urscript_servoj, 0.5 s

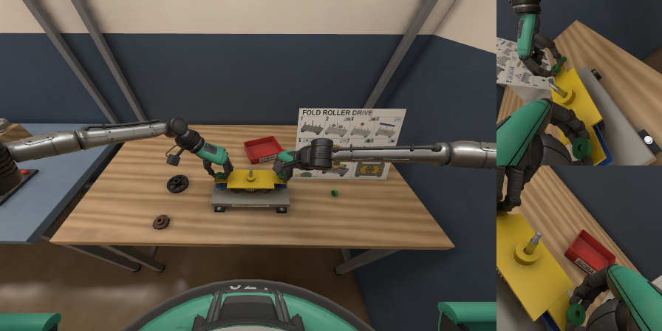R joints 91 52 -115 115 43 -46 66, 462 -124 131, -1 0 -100, 94 34 -1, 20, tips 15 29 124, 24 63 126, 6 64 126, -11 43 56, -22 42 51. L joints 84 45 -104 88 119 -49 -64, 466 107 128, 0 1 -100, 2 100 1, 20, tips 14 -29 124, 24 -64 126, 6 -64 125, -10 -42 56, -22 -41 51. Torso joints 369. Base. Head 0 47. Camera 90 1 605, 66 0 -75, 0 -100 0
servoj([1.5897, 0.9027, -2.0087, 1.9994, 0.7482, -0.7969, 1.1466]) # right
rq_move(203) # right
set_thumb([0.015, 0.029, 0.124]) # right
set_index([0.024, 0.063, 0.126]) # right
set_middle([0.006, 0.064, 0.126]) # right
set_ring([-0.011, 0.043, 0.056]) # right
set_little([-0.022, 0.042, 0.051]) # right
servoj([1.4579, 0.7790, -1.8094, 1.5343, 2.0847, -0.8533, -1.1249]) # left
rq_move(203) # left
set_thumb([0.014, -0.029, 0.124]) # left
set_index([0.024, -0.064, 0.126]) # left
set_middle([0.006, -0.064, 0.125]) # left
set_ring([-0.010, -0.042, 0.056]) # left
set_little([-0.022, -0.041, 0.051]) # left
set_torso([0.369])
set_base([0.000, 0.000, 0.0000])
set_head([0.0005, 0.8212])

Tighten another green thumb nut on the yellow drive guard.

servoj([1.4234, 0.6025, -1.8126, 1.8722, 0.7576, -1.6133, 2.0993]) # right
rq_move(243) # right
set_thumb([0.017, 0.045, 0.119]) # right
set_index([0.022, 0.055, 0.123]) # right
set_middle([0.006, 0.055, 0.122]) # right
servoj([1.4028, 0.3861, -1.7195, 1.0032, 2.1137, -1.6001, -2.0934]) # left
rq_move(243) # left
set_thumb([0.018, -0.046, 0.119]) # left
set_index([0.022, -0.055, 0.123]) # left
set_middle([0.006, -0.057, 0.122]) # left
set_ring([-0.011, -0.042, 0.056]) # left
set_little([-0.021, -0.041, 0.051]) # left
set_base([0.000, 0.000, -0.0002])
set_head([0.0006, 0.8188])
